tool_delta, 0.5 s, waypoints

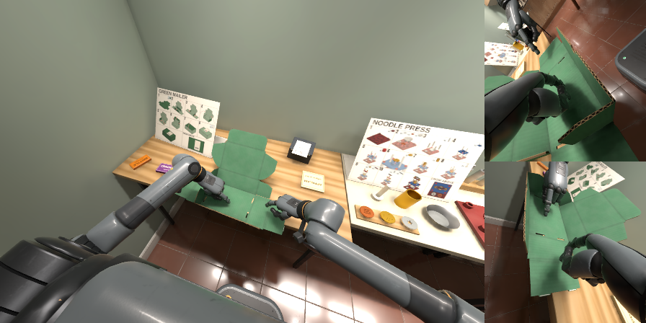R 148 601 274, -3 100 3, -57 -4 82, 0, tips 36 77 94, 29 110 121, 6 40 65, -13 38 60. L -117 635 387, 0 98 19, -96 -5 28, 0, tips 35 -78 94, 30 -110 121, 6 -40 65, -13 -38 60. Head 18 47. Camera 1454, 0 73 68, 100 0 0

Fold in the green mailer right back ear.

R467513520503497519500t500500500i500500500m500500501r500500500 L503500510495500501500i500500500m500500500r500500500
